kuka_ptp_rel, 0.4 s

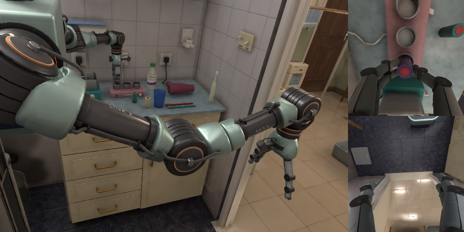R joints 55 0 55 0 -110 -90, 657 -237 184, 0 0 -100, 0 100 0, 126, tips 0 -75 146, 12 74 147, -12 74 147. L joints 19 64 44 59 -86 50, 369 747 106, 0 0 -100, 0 -100 0, 23, tips 0 20 145, 12 -21 147, -12 -19 146. Torso joints 790. Camera 159 -607 648, 36 79 -49, 93 -35 11

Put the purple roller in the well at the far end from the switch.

R: PTP_REL {A1 0.05, A2 -0.04, A3 -0.11, A4 -0.04, A5 0.05, A6 0.02}
L: PTP_REL {A1 1.70, A2 -1.59, A3 -2.53, A4 -2.08, A5 1.04, A6 -1.43}
L: GRIP(7.8)
